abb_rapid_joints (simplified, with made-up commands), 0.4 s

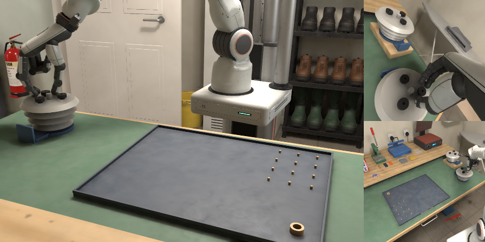R joints 30 18 98 -34 36 32, 623 -355 943, 1 1 -100, 61 -79 -1, 33, tips 22 40 177, 34 94 178, 9 94 178, -14 57 93, -30 56 84. Torso joints 440. Base. Camera 1359 528 1263, -81 -46 -36, -50 87 0
MoveAbsJ [29.8,18.3,98.4,-34.4,35.8,31.8], v10, fine, tool0;
g_MoveTo 32.7;
Set_thumb [21.6,39.7,176.9];
Set_index [33.9,93.8,177.7];
Set_middle [8.6,93.7,178.0];
Set_ring [-13.9,57.0,93.5];
Set_little [-30.4,55.8,84.1];
Set_torso [440.5];
Set_base [0.0,0.0,0.0];

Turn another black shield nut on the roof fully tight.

MoveAbsJ [35.0,18.3,98.5,-2.7,30.5,-13.5], v400, fine, tool0;
g_MoveTo 33.3;
Set_thumb [21.4,39.5,176.5];
Set_index [33.9,94.0,177.7];
Set_middle [9.1,94.5,177.5];
Set_ring [-14.0,57.1,93.5];
Set_little [-29.9,55.7,83.9];
